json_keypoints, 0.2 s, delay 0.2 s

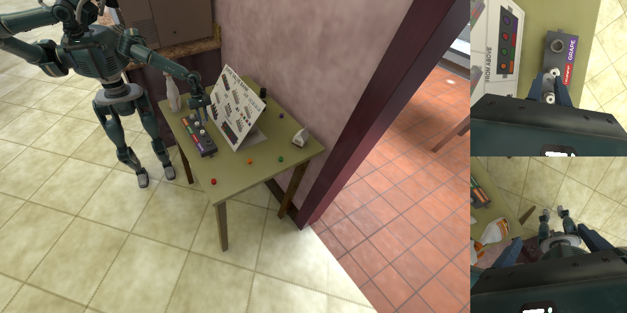R 288 16 381, 0 0 -100, 0 -100 0, 110. L 547 453 133, 35 4 -94, 9 -100 -1, 23. Base. Camera 1412 316 907, -59 21 -78, 33 94 1
{"right": {"points": [287.8, 16.1, 501.0, 287.9, 81.4, 381.1, 287.8, -48.6, 380.8]}, "left": {"points": [504.6, 448.3, 245.2, 548.7, 431.6, 132.9, 544.8, 474.1, 133.1]}, "base": [0.0, 0.0, 0.000]}

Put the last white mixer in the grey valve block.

{"right": {"points": [287.8, 16.0, 500.9, 287.8, 81.3, 381.1, 287.7, -48.7, 380.8]}, "left": {"points": [580.9, 442.1, 231.0, 626.5, 429.8, 119.0, 621.5, 467.8, 119.4]}}
